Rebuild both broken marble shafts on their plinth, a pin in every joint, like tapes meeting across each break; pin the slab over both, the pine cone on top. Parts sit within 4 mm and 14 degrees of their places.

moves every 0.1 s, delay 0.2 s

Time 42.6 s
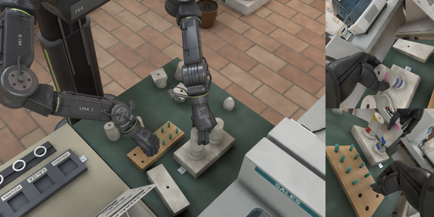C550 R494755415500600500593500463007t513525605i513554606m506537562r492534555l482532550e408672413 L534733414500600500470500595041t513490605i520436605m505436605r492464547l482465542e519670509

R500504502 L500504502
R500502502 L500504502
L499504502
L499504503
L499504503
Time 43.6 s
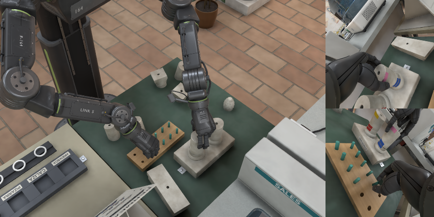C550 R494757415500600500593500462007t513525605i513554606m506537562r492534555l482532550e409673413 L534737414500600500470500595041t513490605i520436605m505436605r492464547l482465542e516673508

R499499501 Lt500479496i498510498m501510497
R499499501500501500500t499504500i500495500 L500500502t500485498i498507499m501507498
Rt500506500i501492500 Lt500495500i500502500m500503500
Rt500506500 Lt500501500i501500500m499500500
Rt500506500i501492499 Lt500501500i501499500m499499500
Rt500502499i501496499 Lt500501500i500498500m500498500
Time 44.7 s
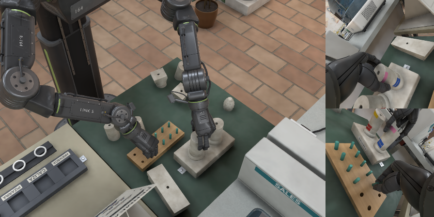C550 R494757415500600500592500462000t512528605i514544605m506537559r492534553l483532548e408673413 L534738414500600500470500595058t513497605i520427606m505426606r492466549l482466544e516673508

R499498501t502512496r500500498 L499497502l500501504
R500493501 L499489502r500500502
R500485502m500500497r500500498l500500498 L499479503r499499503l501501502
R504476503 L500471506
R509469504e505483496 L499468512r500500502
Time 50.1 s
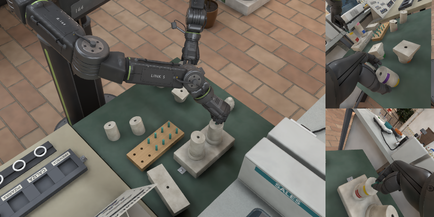C550 R550731429503600501592498462000t513529604i514544606m506538553r491536547l482535542e455666434 L526754515480598501496498600061t513498605i520424605m505424606r492466555l482467550e538667597

hold
hold
hold
hold
Rt501507498i500496499 Lt500496500i500504500m500504500
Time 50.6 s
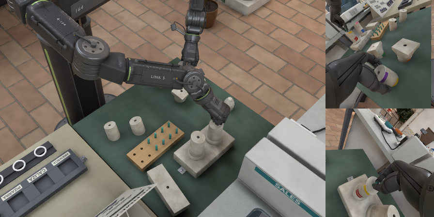C550 R550732429503600501592498462000t513529604i514545606m506538553r491536547l482535542e455666434 L526755515480598501496498600061t513498605i520424605m505424606r492466555l482467550e538667597

Rt500501500i500499500 Lm500505500
Rt500499500i500501500 Lt500496500i500504500
Rt500498500i500501500 Lt500496500i500505500m500505500
Rt500498499i500502500 L498499499t500496500m500505500
Rt500498500i499504501 Lt500496500i500505500m500505500
Rt500495500i498513501m500499503r500500501l500499502 Lt500496500i500505500m500505500
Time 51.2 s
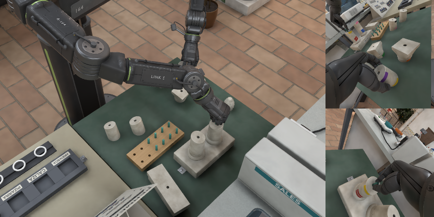C550 R550732429503600501592498462003t513526605i514545606m506538553r491536547l482535542e455666434 L526755515480598501496498600047t513491605i520431605m505432606r492466555l482467550e538667597

Rt500495500i498514500m500500505r500499503 Lt500496500i500505500m500506500
Rt500498500i500506499m500500505r500497504l501498505 Lt500501500i500505500m500506500
Rt500502500i500501498m500500502r500499505l500499503 Lt500498500i500501500m500501500
Rt500504500i500498499m499500502 Lt500489499i499505499m500504498r500500499l500500499
Rr500500503l500500501 Lt501479497i499507498m500507497r500500497l500500498
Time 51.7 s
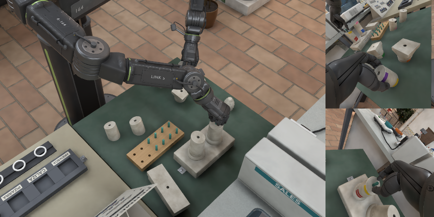C550 R550732429503600501592498462011t513522605i513554606m506537558r492534551l482533547e455666434 L526755515480598501496498600043t513492605i520436606m505436606r492466555l482467550e538667597

R498496500t500501500i500500499m500500502l500500501 L498496500t501476496i499510498m500509497
R498487500i500501500m500500502r500500502e502491498 L499488500t502478496m500509497l501500498
R493479500i500501500l500500501 L500476495500500499500t502477495i499512498m500511497r500500498l501500498
R481474500m500500502l501500501 L502465486500499498500r500500498
R466477500500500501500r500500501l501500501 L505458475500497498500r500500498l500500498
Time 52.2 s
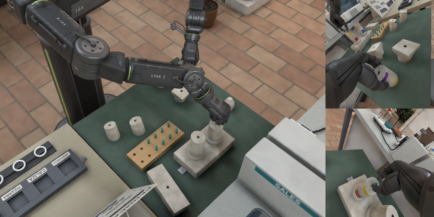C550 R550727429503600501592498462008t513525605i513554606m505537560r492534555l482533548e454664432 L527751514480598501496498600039t513488605i520436605m505436605r492466552l483467547e538666598

R449486498l500500501 L507458463500496497500
R438498498m500500501l500500501 L510460453500496497500t502478496r500500498l500500498
R433510498e448497469 L512465447500495496500e516496462
R433519499501499502500 L513468445500494496500
R435527500 L514470444500494495500r499499498l500499498
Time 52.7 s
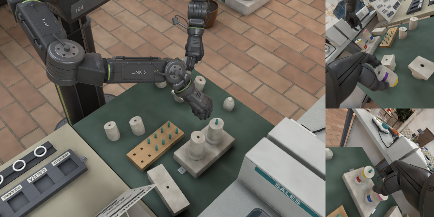C550 R530724428503600500592498462008t513525605i513554606m505537562r492534556l482533549e436659418 L530736499484599500490498600039t513488605i521436605m505436605r492466549l482467545e541663590

R437533501 L514472444500494495500
R441539501500500502500 L514474443500494495500
R445542500 L514476442500494495500
R452542500e469519498 L515476442500493495500
R461538500 L515478442500493495500t503477495r500499499l500499499
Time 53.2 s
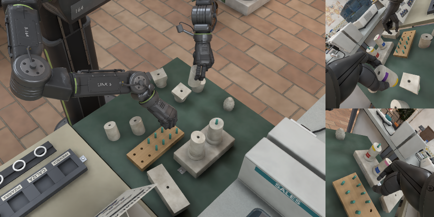C550 R501740428500600500593500462008t513525605i513554606m505537562r492534556l482533549e416665412 L538723471491600500481498598039t513489605i521437605m505436605r491465547l482466543e546662569

R472531501 L515478441499494495500
R483522501 L515480441499495495500e492492442
R491511501 L515482441499495495500e487493440
L515484443499495496500e483495442
L513488448499496497500e480498446
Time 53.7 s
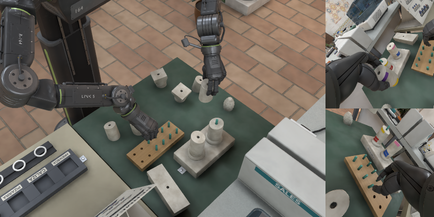C550 R492751428500600500593500462008t513525605i513554606m505537562r492534556l482533549e408671412 L545715445497600500472499596039t514489605i521436605m505437605r491465547l482465542e544660544

R499500501 L511494457e479502453
L508500469499499498500e482504464
L506504481
L503504492
hold
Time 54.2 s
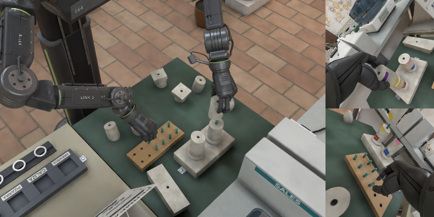C550 R492751428500600500593500462008t513525605i513554606m505537562r492534556l482533549e408671412 L549714429499600500469500595039t514488605i521436605m505437605r491465547l482465542e536660526

hold
L500499502500500499500
Lt500478496r500499500
hold
hold
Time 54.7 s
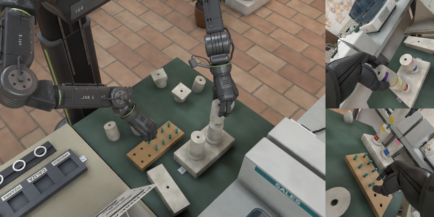C550 R492751428500600500593500462008t513525605i513554606m505537562r492534556l482533549e408671412 L550715428500600500469500595039t513489605i521436605m505437605r491464546l482465542e535660525

R501499502 L500498503
hold
hold
hold
L499498502
